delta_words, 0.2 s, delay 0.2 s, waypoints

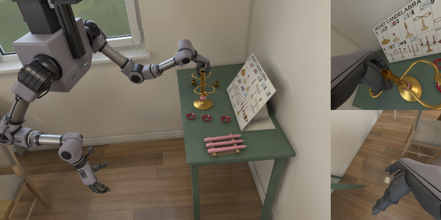R -379 963 740, 48 75 45, 6 48 -87, 96, tips 15 -12 123, 26 105 124, 5 106 125, -16 106 122, -40 102 103. L 144 801 1330, 0 100 1, -88 0 -47, 31, tips 15 -23 124, 22 -69 126, 5 -68 125, -11 -40 66, -27 -38 59. Base. Camera 1033, -6 62 78, 99 10 0

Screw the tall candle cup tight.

R right 0t500500500i500500500r500500500 L down 5 cw 10 close 18t504461486i499519494m500515494r500500495l500500497 B500500500
